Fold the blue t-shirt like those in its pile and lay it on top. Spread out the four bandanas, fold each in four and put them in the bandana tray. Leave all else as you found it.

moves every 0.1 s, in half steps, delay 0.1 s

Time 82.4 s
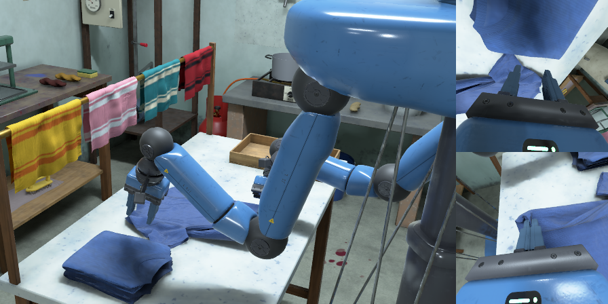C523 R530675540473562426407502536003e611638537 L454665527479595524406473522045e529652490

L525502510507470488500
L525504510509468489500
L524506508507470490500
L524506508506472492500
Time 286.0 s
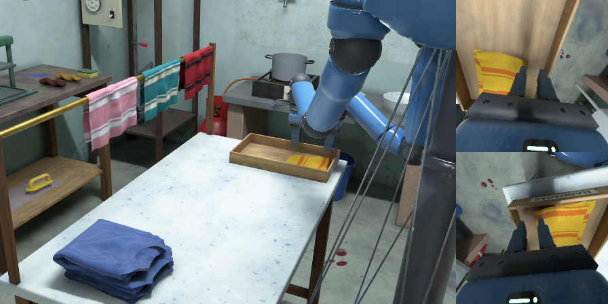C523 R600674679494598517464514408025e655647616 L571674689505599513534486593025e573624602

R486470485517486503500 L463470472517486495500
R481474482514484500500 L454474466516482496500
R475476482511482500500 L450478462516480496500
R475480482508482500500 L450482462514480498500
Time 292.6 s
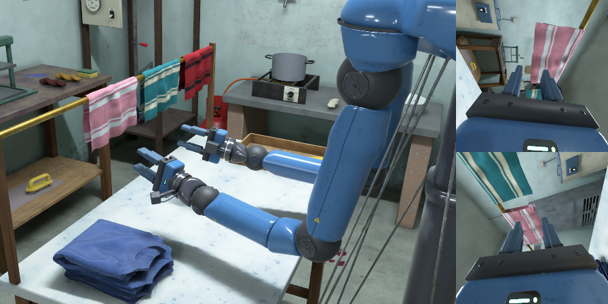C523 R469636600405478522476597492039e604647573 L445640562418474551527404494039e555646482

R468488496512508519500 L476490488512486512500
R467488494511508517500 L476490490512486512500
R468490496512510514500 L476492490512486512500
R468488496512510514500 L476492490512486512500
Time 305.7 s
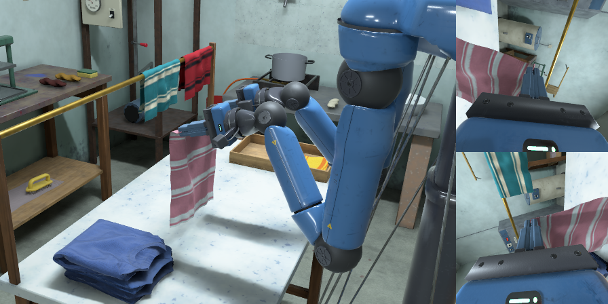C523 R497611587412531536529595489002e607647572 L477611541412531536471405512002e566647474

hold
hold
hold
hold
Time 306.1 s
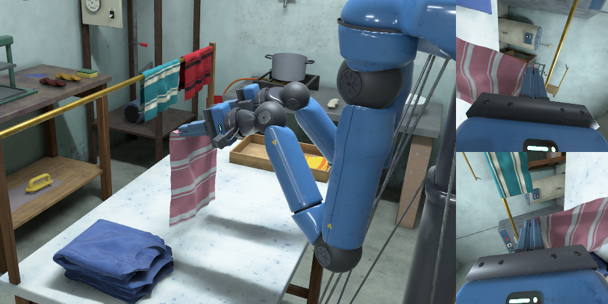C523 R497611587412531536529595489002e607647572 L477611541412531536471405512002e566647474

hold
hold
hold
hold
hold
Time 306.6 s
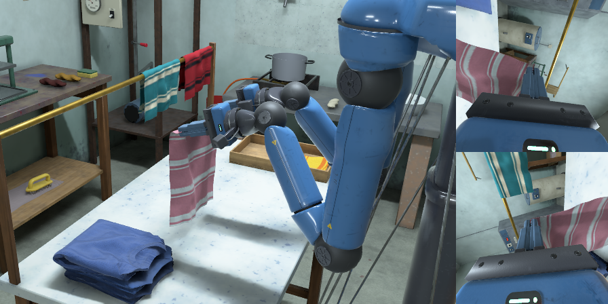C523 R497611587412531536529595489002e607647572 L477611541412531536471405512002e566647474

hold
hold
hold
R493498503498500496500 L494498502498500496500
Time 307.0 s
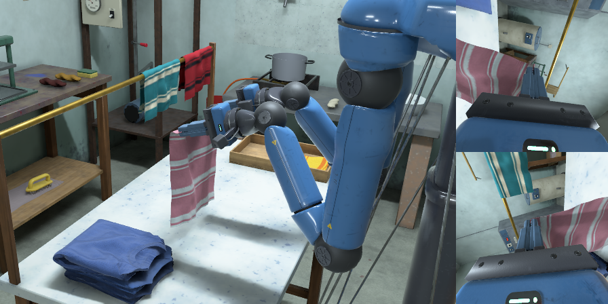C523 R497611587412531536529595489002e607647572 L477611541412531536471405512002e566647474

R483498507498500494500 L485498506498500494500
R473498513496500491500 L472498510496500491500
R466498516495500487500 L462498513495500489500
R458498518494500485500 L457498516494500485500
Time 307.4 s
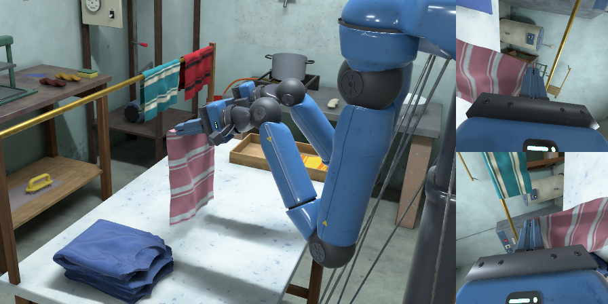C523 R492611589414536535534593487002e597647571 L473611542414536535467407514002e559647481

R452498520494500485500 L453498517493500483500
R453496522494500485500 L451496518493500483500
R455494521493500483500 L451494518494500485500
R458494519494500485500 L457494516494500485500
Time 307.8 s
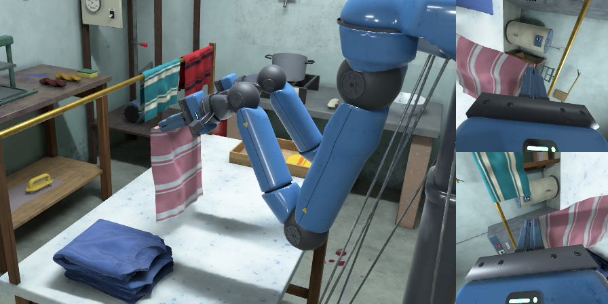C523 R483611593418546534543589483002e584644572 L463610546418546534457411518002e549644490

R464496517495500487500 L465496515495500487500
R474498511496500491500 L474496511496500491500
R483498507498500494500 L483498507498500494500
R498504501498500496500 L498506501498500496500
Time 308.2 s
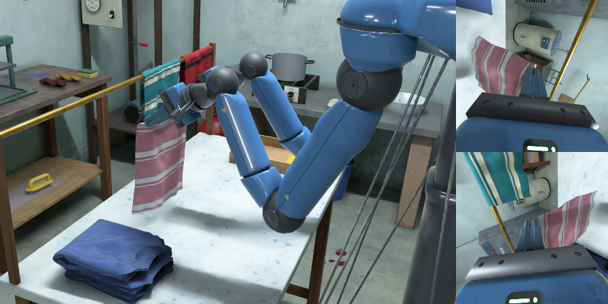C523 R475610597423555532551583479002e571639575 L455610549423555531449417521002e538639497

R511512495498500496500 L510512494498500496500
R520522492498500494500 L522522491498500494500
R528528489498500494500 L528528489498500494500
R535534485498500494500 L535534485498500494500
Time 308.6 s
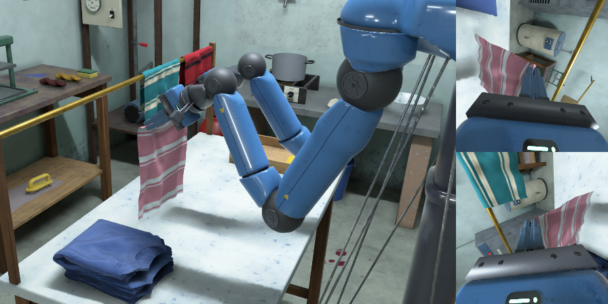C523 R477613596425559531554581478002e574640574 L457613548425559531446419523002e541640495

R541536483498500494500 L541536483498500494500
R542538482498500494500 L541538483498500494500
R541540483498500494500 L541540483498500494500
R539540484498500494500 L539540484498500494500
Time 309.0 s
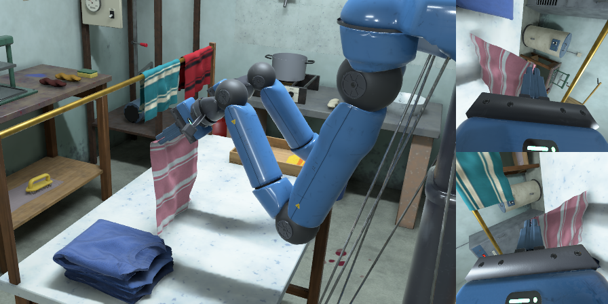C523 R485621593427562530557579477002e582643573 L465621545427562530443421524002e547643491

R537542485498500494500 L537542485498500494500
R537544485498500494500 L537544485498500494500
R537544485498500494500 L537544485498500494500
R537544485498500494500 L537544485498500494500
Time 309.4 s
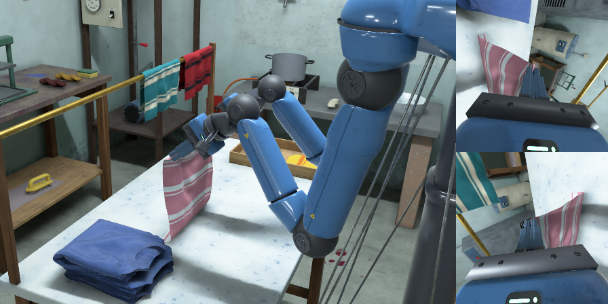C523 R493630589430565529560576476002e594646572 L473630541430565529440424525002e556646483

R537544485497500493500 L537544485498500494500
R535544485 L535544485500500494500
R535544485498500494500 L535544485497500493500
R537544485498500494500 L538544487497500493500
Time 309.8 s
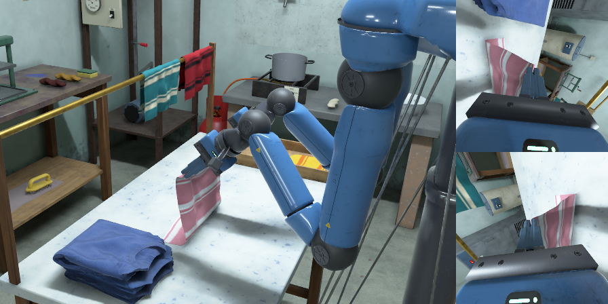C523 R501640586432568527563573474002e606647572 L481640538432568528437427526002e565647474

R538544487498500494500 L536544487498500494500
R535544485498500494500 L535544485498500494500
R537544485497500493500 L537544485498500494500
R537542485497500493500 L536544483498500494500
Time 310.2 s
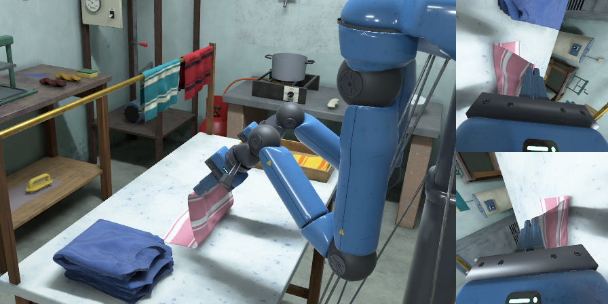C523 R509650583435571526566570473002e617647572 L490650535435572526434430528002e572647466

R537542485497500493500 L537544485497500493500
R537544485497500493500 L537542485497500493500
R537544485497500493500 L537542485497500493500
R537542485497500493500 L537542485497500493500
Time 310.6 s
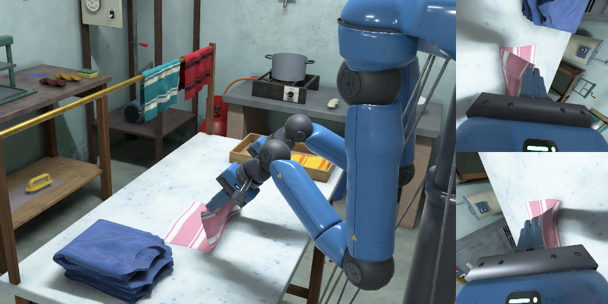C523 R518660579439575525570566472002e627645574 L498660531439575525431434529002e578646457

R539542484497500493500 L539542484496500491500
R539542484496500491500 L539542484496500491500
R539542484495500489500 L539542484498500490500
R539540484495500489500 L539540484497500488500
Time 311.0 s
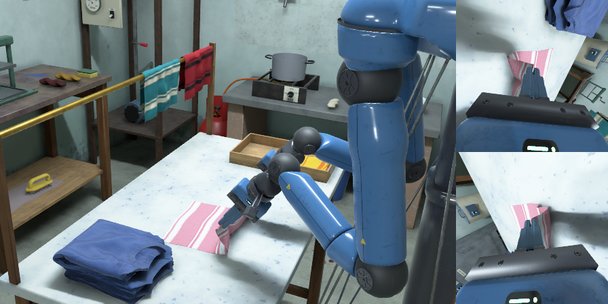C523 R526670576444579523573561470002e635643577 L506670528443579523427439530002e582643450

R541538483495500489500 L541538483495502487500
R543538484493500488500 L542538482495502487500
R542538482493500488500 L542538482495500487500
R544534482495500487500 L544534482495500487500
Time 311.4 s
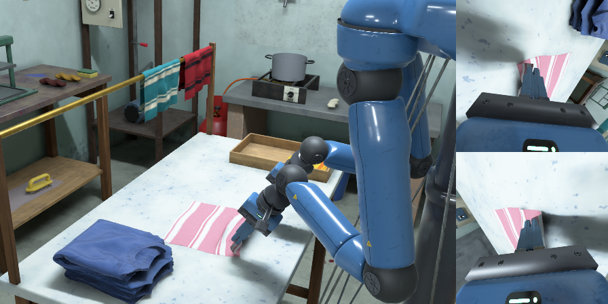C523 R535679572451585520578553468002e641641580 L515678524451585520422447532002e584641444

R544528482494500485500 L544528482494500485500
R542522482494500485500 L542522482494500485500
R539518484495500487500 L540518486495500489500
R531512487496500491500 L530512490496500491500
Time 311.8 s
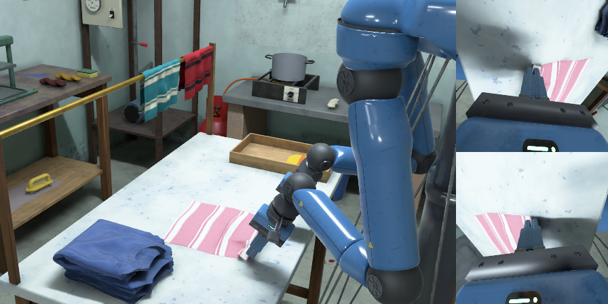C523 R545685568460590516583544465002e644639584 L525685520460590517417457535002e583639439

R522506491498500494500 L520506492497500493500
R509502496 L511502495
R502500499499500498500
L500500500
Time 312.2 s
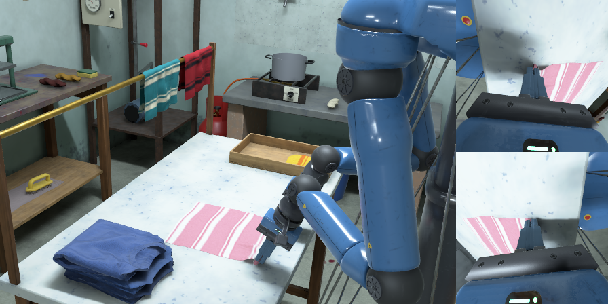C523 R550687566464592515585539465002e646638586 L530687518464592515415461535002e583639436

hold
R500500500500500500512 L500500500500500500512
R500500500499500498500 L500500500499500498500
R500500500498500496522 L500500500498500496522
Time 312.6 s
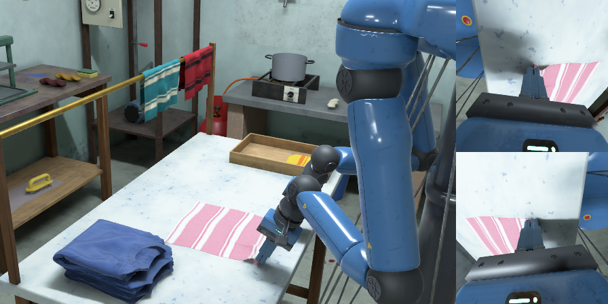C523 R550687566464592514585538465002e646638586 L530687518464592515415461535002e583639436

R502498499498500494500 L502498499498500494500
R506498498497498493511 L506498498497500493520
R511498495496500491500 L511498495495500489500
R515500494495500487500 L515498494495500487500
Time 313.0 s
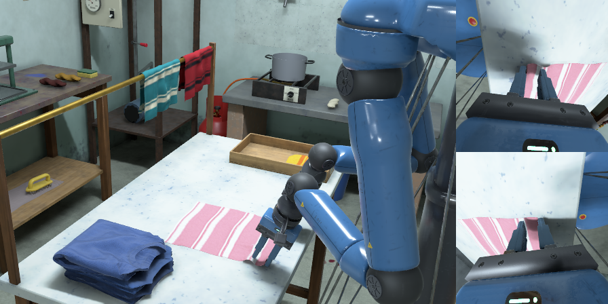C523 R551687566469594512587534464026e645639584 L531687518469594513413466536027e583639438

R518500492494500485500 L518500492494500485500
R522500491493500483500 L522500491494500485500
R524498490494500485500 L524498490494500485500
R524496490495500487505 L524496490495500487505
